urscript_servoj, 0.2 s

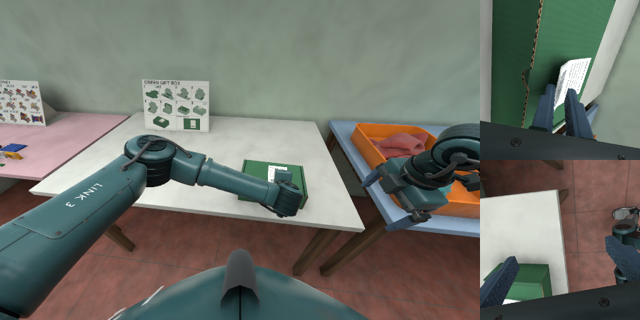R joints 86 88 -85 128 -95 85 -50, 353 -363 181, 14 0 -99, -99 1 -14, 110. L joints 82 -6 -110 89 -152 77 15, 491 -137 103, 77 -15 -62, 61 -10 79, 14. Torso joints 387. Base. Head 0 41. Camera 113 0 543, 75 0 -66, 0 -100 0
servoj([1.5002, 1.5408, -1.4795, 2.2306, -1.6506, 1.4762, -0.8725]) # right
rq_move(0) # right
servoj([1.4293, -0.1105, -1.9191, 1.5569, -2.6560, 1.3369, 0.2556]) # left
rq_move(223) # left
set_torso([0.387])
set_base([0.000, 0.000, 0.0000])
set_head([0.0009, 0.7202])

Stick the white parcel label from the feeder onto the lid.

servoj([1.5003, 1.5414, -1.4794, 2.2314, -1.6507, 1.4762, -0.8723]) # right
servoj([1.4320, -0.1085, -1.9187, 1.6104, -2.6569, 1.3879, 0.2784]) # left
set_base([0.000, 0.000, 0.0001])
